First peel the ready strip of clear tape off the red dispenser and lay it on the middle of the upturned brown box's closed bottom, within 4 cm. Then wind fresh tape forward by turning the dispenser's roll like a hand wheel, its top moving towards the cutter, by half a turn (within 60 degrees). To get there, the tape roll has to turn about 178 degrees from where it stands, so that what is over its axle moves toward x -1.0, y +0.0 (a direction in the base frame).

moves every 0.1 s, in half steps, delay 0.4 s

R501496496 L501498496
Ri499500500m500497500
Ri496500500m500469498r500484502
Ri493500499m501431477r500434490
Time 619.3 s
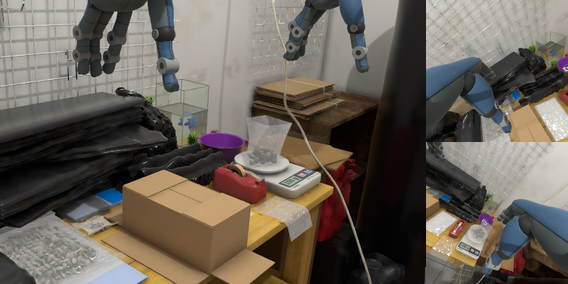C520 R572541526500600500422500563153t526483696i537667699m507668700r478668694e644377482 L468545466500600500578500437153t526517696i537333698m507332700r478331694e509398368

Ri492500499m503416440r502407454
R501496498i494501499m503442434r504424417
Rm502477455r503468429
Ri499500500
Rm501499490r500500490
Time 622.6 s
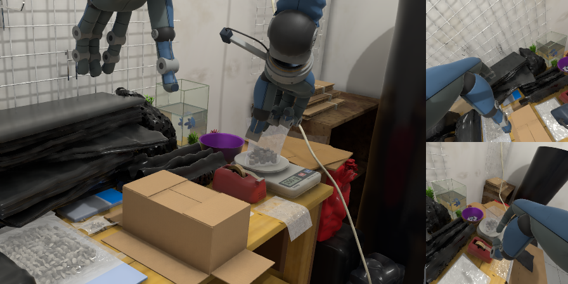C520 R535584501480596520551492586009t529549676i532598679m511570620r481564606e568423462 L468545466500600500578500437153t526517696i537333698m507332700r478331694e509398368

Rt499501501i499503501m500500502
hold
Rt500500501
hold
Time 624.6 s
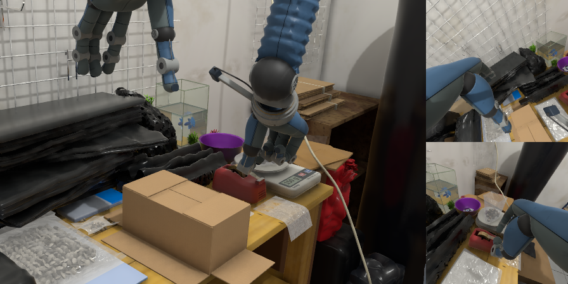C520 R533604501478595523561495579005t529553676i532597678m511570620r481565606e563442465 L468545466500600500578500437153t526517696i537333698m507332700r478331694e509398368

R501510498
R501510498
R501512498
R501512498
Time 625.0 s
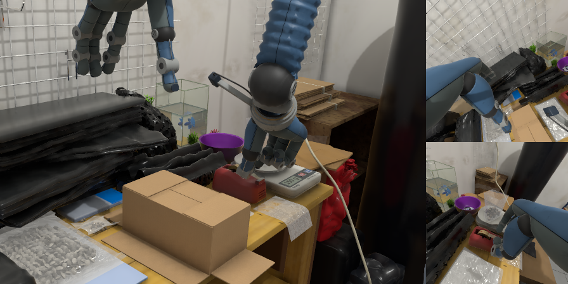C520 R533606501479595523561495579005t529553676i532597678m511570620r481565606e562444465 L468545466500600500578500437153t526517696i537333698m507332700r478331694e509398368

R501512498
R501508498
R501506498
R501506498
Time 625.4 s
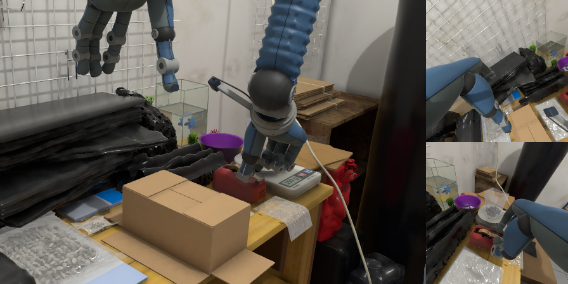C520 R533608501479595523561495579005t529553676i532597678m511570620r481565606e562446465 L468545466500600500578500437153t526517696i537333698m507332700r478331694e509398368

R501506498
hold
hold
hold
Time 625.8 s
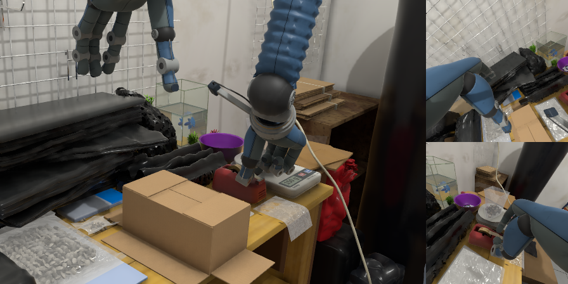C520 R533610501479595523561495579005t529553676i532597678m511570620r481565606e562449465 L468545466500600500578500437153t526517696i537333698m507332700r478331694e509398368

Rt500506500i500495500
hold
Ri501495500
Rt500503500i501495500
Ri501495500
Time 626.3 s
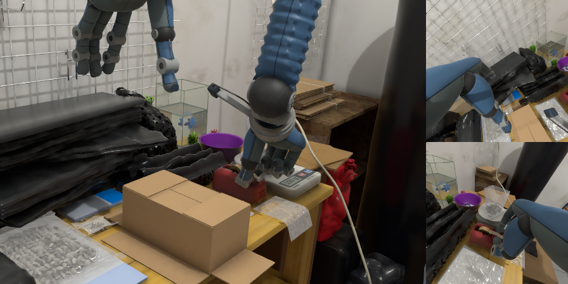C520 R533611501478595523561495579005t529553676i532597678m511570620r481565606e561450465 L468545466500600500578500437153t526517696i537333698m507332700r478331694e509398368

Rt500503500i500495500
Rt500504500i500495500
Rt500504500i500495500
Rt500504499i501495499
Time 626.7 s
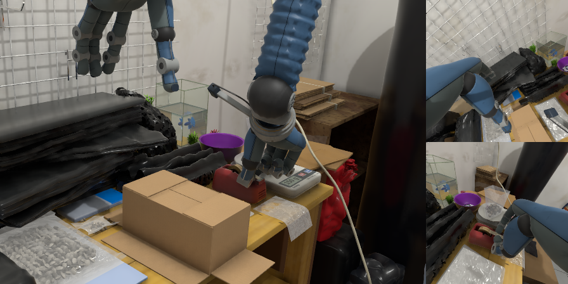C520 R533611501478595523561495579000t529559676i533592679m511570620r481565606e561450465 L468545466500600500578500437153t526517696i537333698m507332700r478331694e509398368

Rt500505499i501495498
Rt500501499i500498499
Rt501504498i501496498m500500498r500500499
Rt501506497i501493496m500499495r500500495
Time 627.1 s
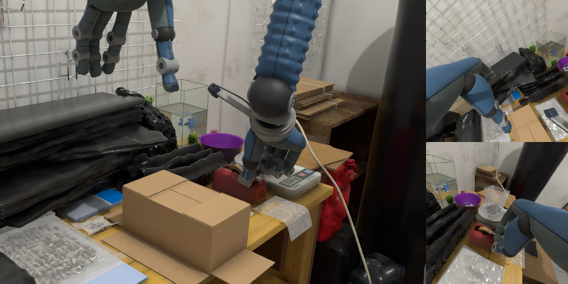C520 R533611501478595523561495579000t529562677i533586680m511570620r481565606e561450465 L468545466500600500578500437153t526517696i537333698m507332700r478331694e509398368

Rt501508496i501492495m500499495
Ri501492496m500499495r500500495
Rm500500495r500501495
Rm500500495
Rm500500495r500501496
Rm500500495r500501496
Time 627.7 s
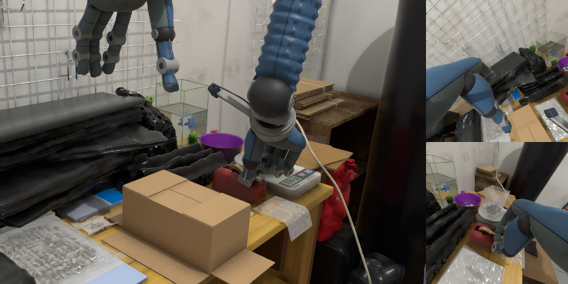C520 R533611501478595523561495579000t529563676i533585679m511569616r481565602e561450465 L468545466500600500578500437153t526517696i537333698m507332700r478331694e509398368

Rm500500495r500501496
Rm500500495r500501496
Rm500501496r500501497 Lt511494502i500495498m500498500
Rm500502497r500502497 Lt559458501i503476489m500486498r499494498
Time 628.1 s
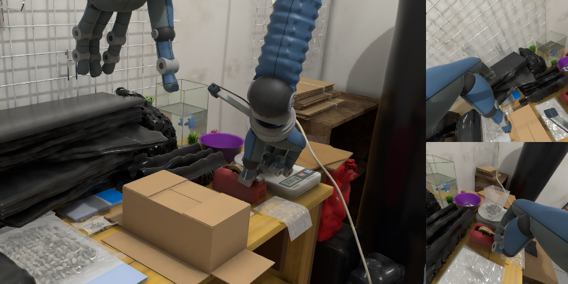C520 R533611501478595523561495579000t530563676i533585679m511569609r481566597e561450465 L468545466500600500578500437153t526517696i537333698m507332700r478331694e509398368

Rm500502498 Lt591411479i506455473m500464493r498481493
Lt577374447i509448462m501438473r494454477
Lt513368427i506466471m501444468r494455474
Lt470407444m501467475r494464473
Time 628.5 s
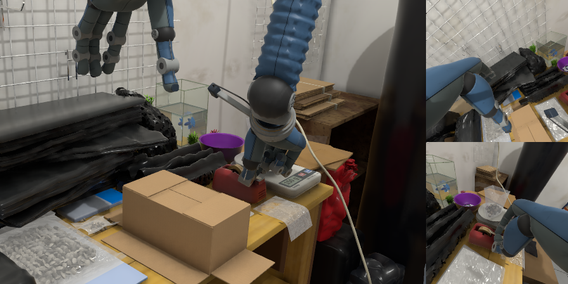C520 R533611501478595523561495579000t529563676i533585679m511570603r481568591e561450465 L468545466500600500578500437153t529516697i537332698m507332700r478331694e509398368

Lt470459476i501491491m500488488r497486487
Lt485490496i502494494m500500499
Lt494507511i503508506m500538526r501520516
Lt487519522i504522519m500628530r505588534
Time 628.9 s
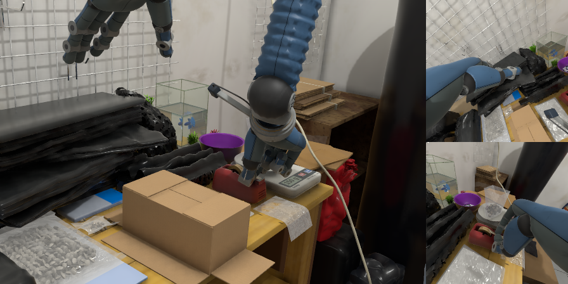C520 R533611501478595523561495579000t529563676i533585679m511572601r481569590e561450465 L468545466500600500578500437080t629381645i545282667m508268675r472287673e509398368

Lt475528525i504531523m501667466r510652492
Lt465527517i502534521m502621409r510635425
Lt473514506m501543417r504566406
Lt487503497i499514506r502510445
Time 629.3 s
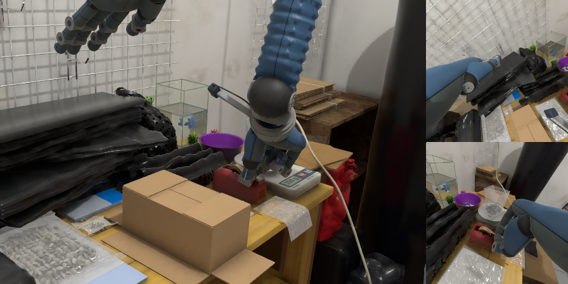C520 R533611501478595523561495579000t529563676i533585679m511572601r481569590e561450465 L468545466500600500578500437041t596341625i547279663m508268674r470278665e509398368

Lt498505501m500499491
Lr500499495
R501494498 L502502487503506502500e497506505
R501490498 L500508467506514502500t500502501e481504485
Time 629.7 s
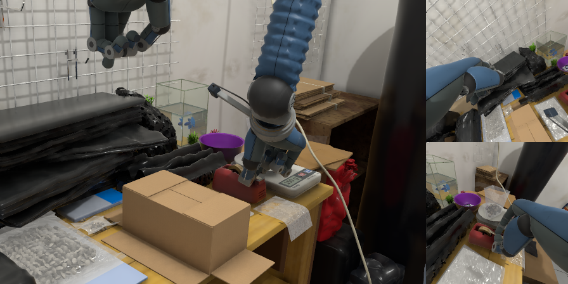C520 R533611501478595523561495579000t529563676i533585679m511572601r481569590e561450465 L468545466501600499578499437000t559371651i551319691m509436612r481442613e509398368

R501486498 L502516449509522501500t499501500e444510454
R501482498 L503522437512528500500t499500500
R499478497 L500526431512532500500
R499474497 L497530427513534502500e375554388
